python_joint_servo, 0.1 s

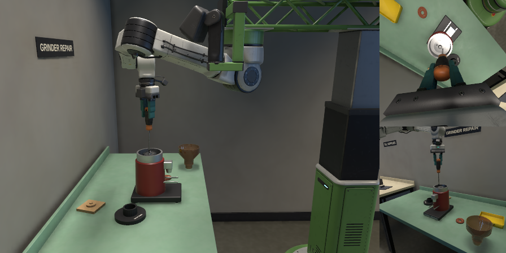R joints -27 110 99 112 -106 -75 -131, 679 -196 382, 0 0 -100, -76 65 0, 31. Torso joints 502. Base. Camera 541 1062 640, -3 -97 -24, -100 3 0
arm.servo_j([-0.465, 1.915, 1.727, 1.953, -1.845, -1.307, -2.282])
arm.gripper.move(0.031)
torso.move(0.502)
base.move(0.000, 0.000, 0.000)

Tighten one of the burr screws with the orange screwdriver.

arm.servo_j([-0.457, 1.890, 1.753, 1.957, -1.811, -1.291, -2.275])
arm.gripper.move(0.021)
torso.move(0.511)
